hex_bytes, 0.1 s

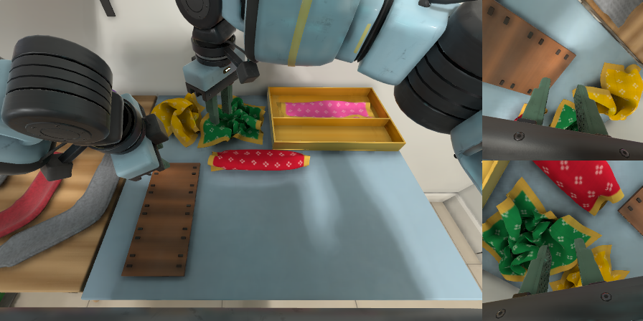R -44 294 339, -1 100 0, -60 0 -80, 31. L -156 306 231, 1 93 38, -40 -35 85, 31. Base. Head 0 54. Camera 372, 0 81 58, 100 0 0

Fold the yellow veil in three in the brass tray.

800800800800800800B8C800800800800800800B6B80080180F800800
